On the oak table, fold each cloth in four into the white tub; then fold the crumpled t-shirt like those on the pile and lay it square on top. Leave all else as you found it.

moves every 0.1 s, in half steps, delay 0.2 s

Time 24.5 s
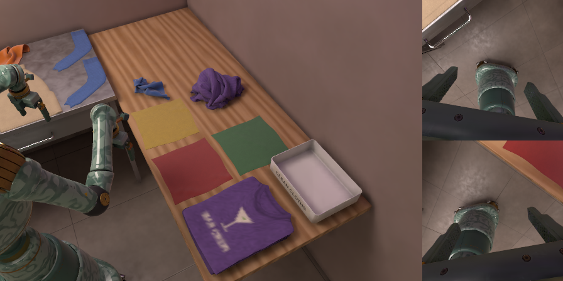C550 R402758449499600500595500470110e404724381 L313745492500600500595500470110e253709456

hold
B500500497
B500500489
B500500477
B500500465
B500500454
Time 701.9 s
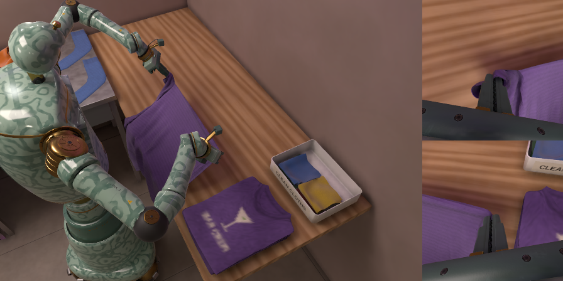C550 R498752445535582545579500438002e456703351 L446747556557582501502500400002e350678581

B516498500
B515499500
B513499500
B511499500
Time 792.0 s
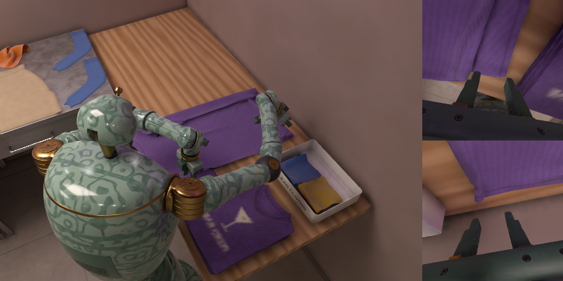C550 R573775505548583528450500587040e541740419 L470777435489599492561500421040e414731476

R508524496 L501524491
R519548491500500500503 L503548482
R524560490 L503560478
R523556492 L504556481e504548481
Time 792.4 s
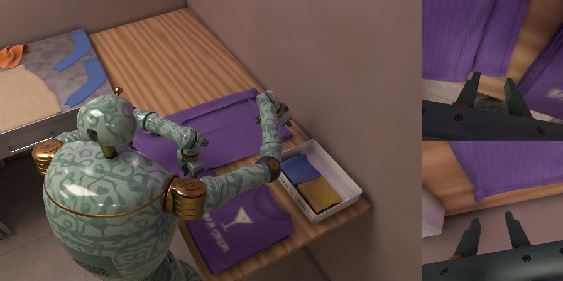C550 R574776505548583528450500587040e541740418 L470779435489599492561500421040e414732476

R512542494 L502542487
R505528496 L502526494
R501522498 L501520498
R500522500 L498520499
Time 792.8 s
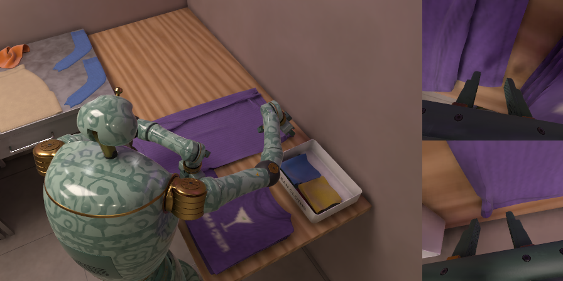C550 R578788504548583528450500587043e541744417 L471791431489599492561500421040e415741472

R500522500 L498520499
R500520500 L498516499
R500512500 L500510500
R500504500
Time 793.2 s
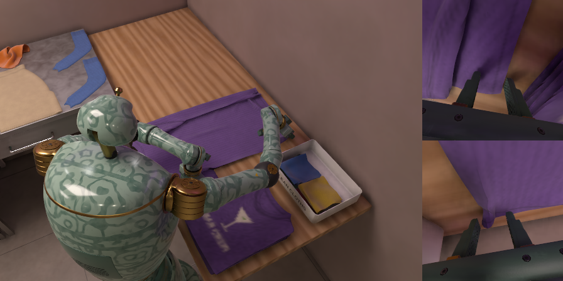C550 R578792504548583528450500587043e540746417 L471794431489599492561500421040e415744471

hold
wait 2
R500500500
R500502500
hold
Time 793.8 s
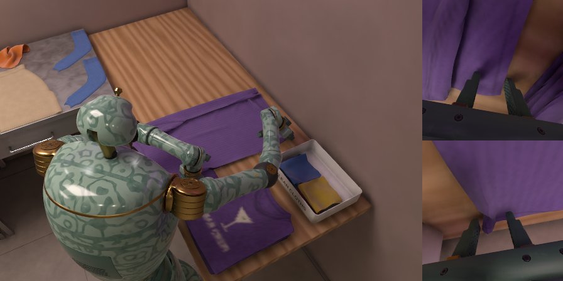C550 R578795504548583528450500587043e539746417 L471796431489599492561501421040e415745471

hold
hold
R500500500
R500502500
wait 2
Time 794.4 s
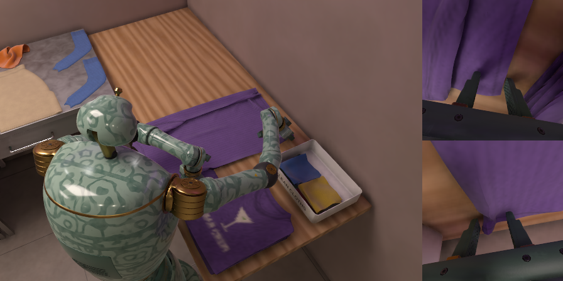C550 R578795504548583528450500587043e539746417 L471796431489599492561501421040e415745471

hold
hold
hold
R501502498
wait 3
R500502500
hold
R500504500
hold
hold
R500504500500502500494 L500506500497500500493
R499502502500502500488 L499506502498500499490
